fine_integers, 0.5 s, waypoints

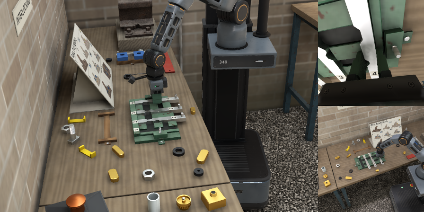R 408 -353 33, 0 0 -100, -98 -17 0, 24. Base. Camera 1962 -241 874, -87 -6 -49, -4 100 -4
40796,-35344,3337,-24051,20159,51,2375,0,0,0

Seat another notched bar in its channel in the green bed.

40827,-35475,3331,-24037,20147,-83,3875,3,0,-9
